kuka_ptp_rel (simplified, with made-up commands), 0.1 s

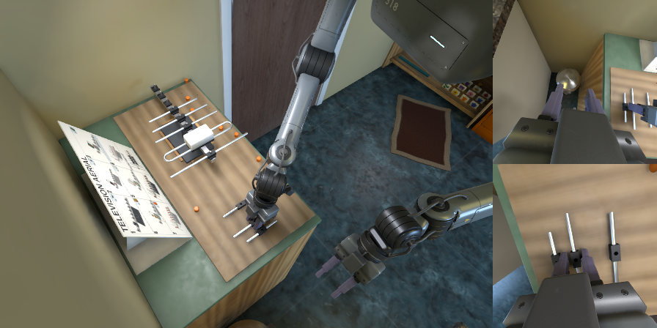R joints 14 -5 -47 58 0 -62 35, 427 48 30, 20 4 -98, 21 -98 0, 27. L joints -34 18 -2 123 4 -51 23, 371 317 207, 63 11 -77, 17 -99 0, 44. Torso joints 653. Base. Camera 642 371 967, -25 -48 -84, -91 42 4

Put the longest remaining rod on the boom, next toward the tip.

R: PTP_REL {A1 0.06, A2 -0.07, A3 0.00, A4 -0.19, A5 0.01, A6 0.10, A7 0.00}
R: GRIP(0.0)
